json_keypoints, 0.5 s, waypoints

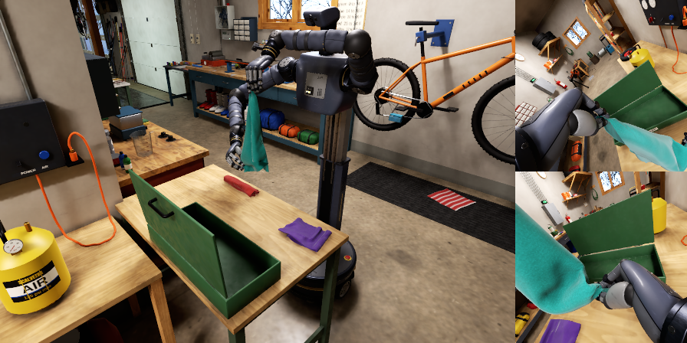R 556 -61 283, 3 86 -52, 100 -3 0, 0, tips 13 42 124, 22 48 125, 2 49 126, -13 47 122, -27 49 110. L 565 39 648, 21 8 -98, -97 -7 -21, 0, tips 15 -47 123, 24 -55 127, 3 -45 124, -12 -47 122, -28 -49 109. Base. Camera 1371 953 926, -59 -66 -46, -74 68 -2
{"right": {"points": [552.9, -164.0, 344.4, 546.3, -60.9, 282.5, 566.3, -61.6, 282.5], "thumb": [13.3, 42.0, 124.3], "index": [22.2, 48.3, 125.0], "middle": [1.7, 48.7, 126.2], "ring": [-12.8, 47.0, 121.9], "little": [-27.4, 48.7, 109.7]}, "left": {"points": [540.8, 29.9, 764.6, 555.7, 38.3, 645.4, 575.2, 39.8, 649.7], "thumb": [15.5, -46.7, 123.4], "index": [23.5, -54.9, 127.0], "middle": [2.8, -45.4, 124.3], "ring": [-12.3, -46.6, 121.9], "little": [-27.6, -48.9, 109.0]}, "base": [0.0, 0.0, 0.000]}

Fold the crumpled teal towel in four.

{"right": {"points": [553.6, -152.6, 337.0, 547.2, -48.6, 276.6, 567.2, -49.2, 276.7], "thumb": [19.1, 73.2, 108.6], "index": [18.4, 30.7, 116.7], "middle": [4.7, 38.1, 120.2]}, "left": {"points": [542.9, 23.2, 768.9, 556.9, 31.2, 649.6, 576.4, 33.0, 653.6], "thumb": [19.2, -73.3, 108.4], "index": [18.7, -31.1, 116.2], "middle": [4.7, -39.0, 121.1], "ring": [-12.3, -47.4, 121.9]}}
